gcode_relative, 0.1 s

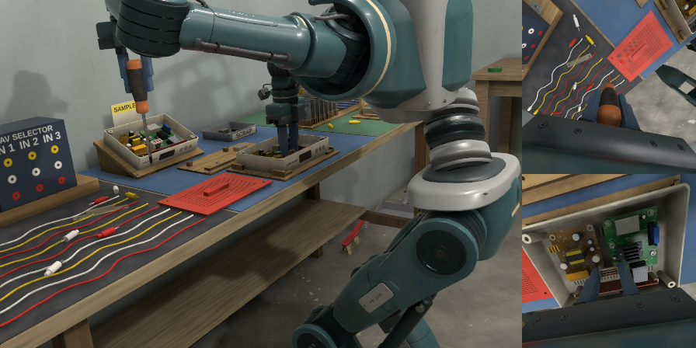R 333 -21 34, -1 0 -100, -1 -100 0, 32. L 401 360 254, -2 1 -100, -86 -51 1, 29. Base. Camera -381 975 376, 60 -74 -31, -79 -61 -8

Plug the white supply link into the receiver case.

T1 G91 G1 X-0.8 Y0.0 Z1.0 A0.0 B0.0 C0.0 S0.7
T2 G91 G1 X0.0 Y0.0 Z0.0 A0.0 B0.0 C0.0 S0.0
